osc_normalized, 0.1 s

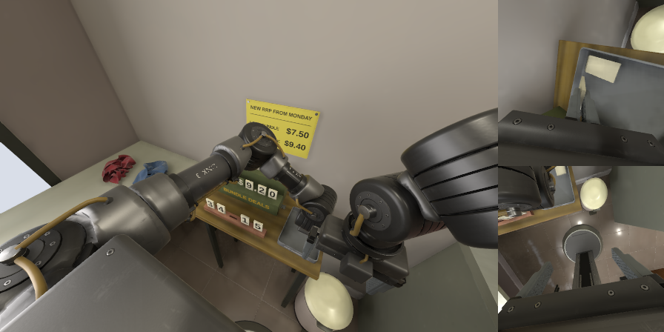R 313 -50 312, 0 0 -100, 0 -100 0, 110. L 582 20 71, 61 0 -79, -79 1 -61, 5. Base. Camera 124 42 680, 66 38 -65, 50 -87 0

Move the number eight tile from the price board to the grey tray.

[0.000, 0.000, 0.000, 0.000, 0.000, 0.000, -1.00, -0.001, 0.000, -0.031, 0.000, 0.000, 0.000, 0.89, 0.000, 0.000, 0.000]
